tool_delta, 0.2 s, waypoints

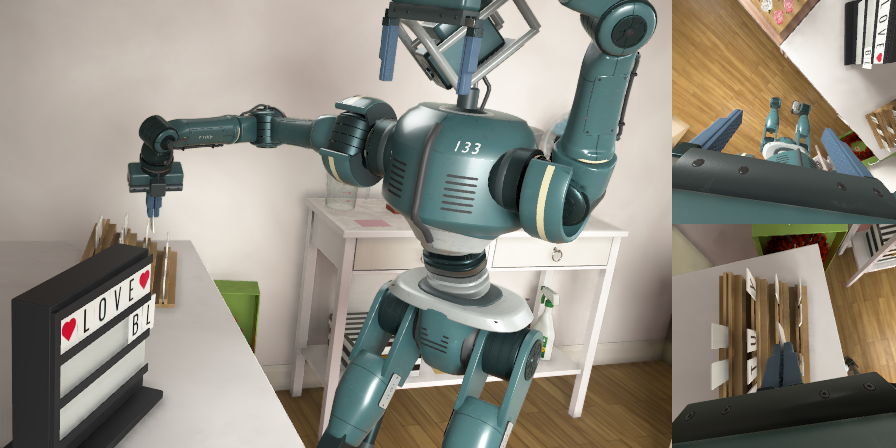R -354 480 1618, -11 91 41, 93 -5 36, 2. L 127 81 1025, 0 100 0, -79 0 61, 110. Base. Camera 637, 3 28 96, 99 -11 0

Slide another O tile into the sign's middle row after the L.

R440506471510484459498 L500500500 B500500500
